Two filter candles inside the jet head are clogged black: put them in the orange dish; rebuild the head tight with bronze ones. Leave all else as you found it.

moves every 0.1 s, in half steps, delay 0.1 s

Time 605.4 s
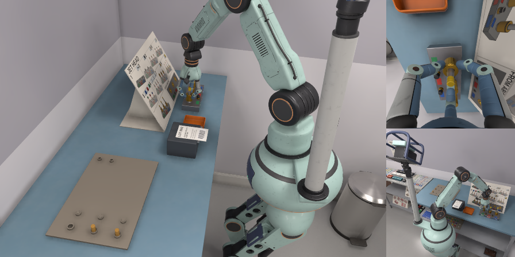C537 R504683559500600500426500567024t500480646i518510646m483510646e540559508

R501498498501384498500
R501498498501384498500
R501500498500384500500
R501500498500384500500
R501498498500382500500
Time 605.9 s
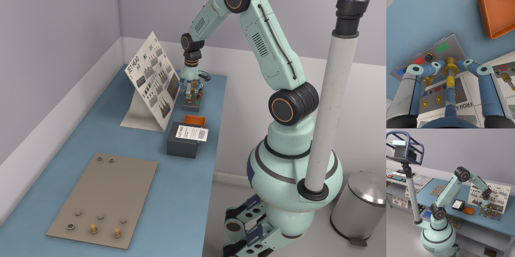C537 R504683559500600500412500453024t500480646i517510646m483510646e540559508

R501498498500382500500t500512495i487490493
R500500500503384499500t500509496i490492495m513493494
R500500500503382499500t500503499i496497499m504498499
R501498498501400498500t500499500i501501500m499500500
R501500498506482499500t500497500i502502500m497502500
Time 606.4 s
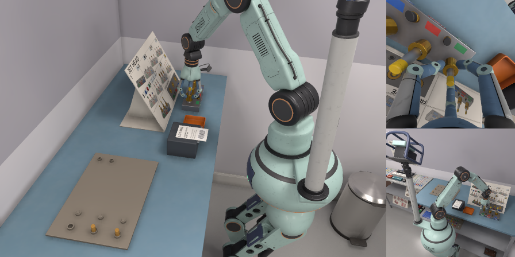C537 R504683559500600501493501400025t500479646i518510646m483510646e540559508

R501500498511570502500t500497500i503502500m497502500
R498500499508610503500
R498500499503616507500
R499500502500616507500t500499500m498501500
R502498501500616507500t500499500i501500500
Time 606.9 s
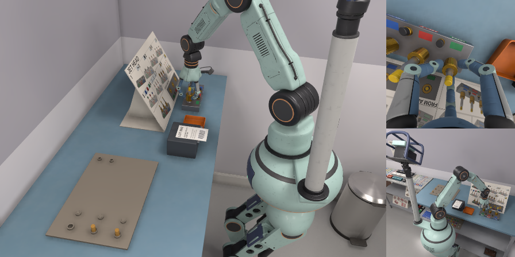C537 R504683559501600506455505411033t500475647i521513646m479512647e540558506

R500500500500616507500t500499500
R500500500500618507500t500499500i501500500
R500500500498616506500i501501500
R500500500500616507500
R500500500500616507500
